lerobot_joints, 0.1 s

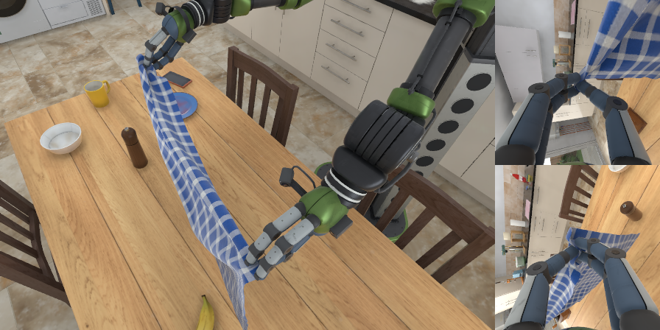R joints -35 67 28 76 -21 84, 807 347 1207, 62 49 -61, -14 -70 -70, 0, tips 0 -6 145, 12 5 146, -12 5 146. L joints 62 38 96 10 -99 -12, 473 836 1229, 68 68 -26, -18 -18 -97, 0, tips 0 7 146, 12 -4 146, -12 -4 147. Torso joints 678. Camera 468 1002 1640, 9 -63 -77, -99 -14 0
{"right_j1.pos": -35.2, "right_j2.pos": 66.7, "right_j3.pos": 27.8, "right_j4.pos": 75.9, "right_j5.pos": -20.9, "right_j6.pos": 83.6, "right_grip.pos": 0, "right_thumb_x.pos": 0.0, "right_thumb_y.pos": -6.2, "right_thumb_z.pos": 145.0, "right_index_x.pos": 11.5, "right_index_y.pos": 4.5, "right_index_z.pos": 146.4, "right_middle_x.pos": -11.5, "right_middle_y.pos": 4.9, "right_middle_z.pos": 146.5, "left_j1.pos": 62.2, "left_j2.pos": 37.9, "left_j3.pos": 95.9, "left_j4.pos": 10.0, "left_j5.pos": -99.5, "left_j6.pos": -12.4, "left_grip.pos": 0, "left_thumb_x.pos": 0.0, "left_thumb_y.pos": 6.6, "left_thumb_z.pos": 145.7, "left_index_x.pos": 11.5, "left_index_y.pos": -4.2, "left_index_z.pos": 145.8, "left_middle_x.pos": -11.5, "left_middle_y.pos": -3.8, "left_middle_z.pos": 146.9, "t1.pos": 678.5}

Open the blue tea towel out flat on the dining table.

{"right_j1.pos": -35.2, "right_j2.pos": 66.8, "right_j3.pos": 27.2, "right_j4.pos": 77.5, "right_j5.pos": -20.7, "right_j6.pos": 82.0, "right_grip.pos": 0, "right_thumb_x.pos": 0.0, "right_thumb_y.pos": 17.7, "right_thumb_z.pos": 130.6, "right_index_x.pos": 11.5, "right_index_y.pos": -15.4, "right_index_z.pos": 135.7, "right_middle_x.pos": -11.5, "right_middle_y.pos": -14.2, "right_middle_z.pos": 136.3, "left_j1.pos": 62.2, "left_j2.pos": 37.5, "left_j3.pos": 96.0, "left_j4.pos": 10.0, "left_j5.pos": -99.1, "left_j6.pos": -12.5, "left_grip.pos": 0, "left_thumb_x.pos": 0.0, "left_thumb_y.pos": -19.2, "left_thumb_z.pos": 129.6, "left_index_x.pos": 11.5, "left_index_y.pos": 13.1, "left_index_z.pos": 136.0, "left_middle_x.pos": -11.5, "left_middle_y.pos": 17.9, "left_middle_z.pos": 134.8, "t1.pos": 654.9}
